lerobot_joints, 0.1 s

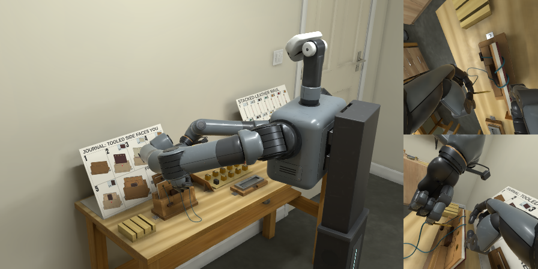R joints 42 29 -41 83 84 -51 -23, 605 28 146, -13 38 -92, 50 82 27, 5, tips 17 31 108, 25 61 109, 6 43 75, -13 40 66. L joints 62 47 -75 75 -73 79 -45, 511 45 139, -13 -80 -58, 41 -58 71, 0, tips 17 -39 107, 24 -51 108, 6 -44 67, -13 -41 60. Torso joints 720. Base. Camera -459 1385 1058, 51 -76 -39, -83 -56 1
{"right_j1.pos": 41.6, "right_j2.pos": 29.4, "right_j3.pos": -41.5, "right_j4.pos": 83.2, "right_j5.pos": 83.8, "right_j6.pos": -51.4, "right_j7.pos": -22.9, "right_grip.pos": 5, "right_thumb_x.pos": 17.2, "right_thumb_y.pos": 30.8, "right_thumb_z.pos": 108.0, "right_index_x.pos": 25.2, "right_index_y.pos": 61.0, "right_index_z.pos": 109.2, "right_middle_x.pos": 5.6, "right_middle_y.pos": 43.4, "right_middle_z.pos": 74.8, "right_ring_x.pos": -13.1, "right_ring_y.pos": 40.3, "right_ring_z.pos": 66.4, "left_j1.pos": 61.8, "left_j2.pos": 47.2, "left_j3.pos": -75.1, "left_j4.pos": 74.8, "left_j5.pos": -73.2, "left_j6.pos": 78.6, "left_j7.pos": -44.8, "left_grip.pos": 0, "left_thumb_x.pos": 17.3, "left_thumb_y.pos": -39.0, "left_thumb_z.pos": 106.5, "left_index_x.pos": 24.3, "left_index_y.pos": -51.2, "left_index_z.pos": 108.4, "left_middle_x.pos": 5.6, "left_middle_y.pos": -43.7, "left_middle_z.pos": 66.9, "left_ring_x.pos": -13.3, "left_ring_y.pos": -41.1, "left_ring_z.pos": 60.0, "t1.pos": 719.8, "forward.pos": 0.0, "left.pos": 0.0, "turn_left.pos": 0.0}

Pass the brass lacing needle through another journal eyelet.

{"right_j1.pos": 41.7, "right_j2.pos": 28.3, "right_j3.pos": -41.2, "right_j4.pos": 80.3, "right_j5.pos": 84.8, "right_j6.pos": -51.0, "right_j7.pos": -25.9, "right_grip.pos": 5, "right_thumb_x.pos": 17.1, "right_thumb_y.pos": 30.8, "right_thumb_z.pos": 108.0, "right_index_x.pos": 25.4, "right_index_y.pos": 61.0, "right_index_z.pos": 109.1, "right_middle_x.pos": 5.6, "right_middle_y.pos": 43.4, "right_middle_z.pos": 74.9, "right_ring_x.pos": -13.2, "right_ring_y.pos": 40.0, "right_ring_z.pos": 66.2, "left_j1.pos": 62.8, "left_j2.pos": 43.9, "left_j3.pos": -75.7, "left_j4.pos": 68.4, "left_j5.pos": -71.6, "left_j6.pos": 82.9, "left_j7.pos": -49.5, "left_grip.pos": 0, "left_thumb_x.pos": 18.3, "left_thumb_y.pos": -41.1, "left_thumb_z.pos": 105.5, "left_index_x.pos": 24.3, "left_index_y.pos": -47.4, "left_index_z.pos": 106.2, "left_middle_x.pos": 5.6, "left_middle_y.pos": -44.2, "left_middle_z.pos": 66.5, "left_ring_x.pos": -13.5, "left_ring_y.pos": -41.1, "left_ring_z.pos": 60.1, "t1.pos": 719.8, "forward.pos": 0.0, "left.pos": 0.0, "turn_left.pos": 0.0}
